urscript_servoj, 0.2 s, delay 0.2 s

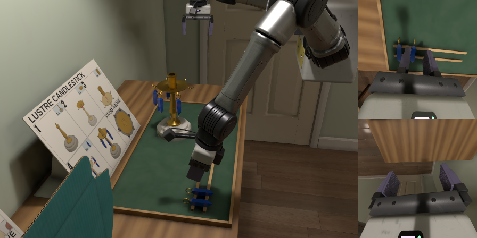R joints 100 17 -79 94 -80 101 -20, 494 -3 287, 2 3 -100, 99 15 3, 94. L joints -30 134 -35 97 6 22 -63, 399 638 93, 30 -2 -95, -5 -100 0, 30. Torso joints 384. Base. Camera 286 1350 676, 18 -84 -50, -98 -20 -3
servoj([1.7483, 0.2943, -1.3857, 1.6404, -1.3979, 1.7550, -0.3440]) # right
rq_move(0) # right
servoj([-0.5209, 2.3362, -0.6116, 1.6920, 0.0971, 0.3841, -1.1083]) # left
rq_move(174) # left
set_torso([0.384])
set_base([0.000, 0.000, 0.0000])

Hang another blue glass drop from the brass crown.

servoj([1.7480, 0.2946, -1.3852, 1.6415, -1.3976, 1.7543, -0.3431]) # right
servoj([-0.7565, 2.4673, -0.5919, 1.5580, 0.0593, 0.6014, -0.9275]) # left
set_base([0.000, 0.000, 0.0001])
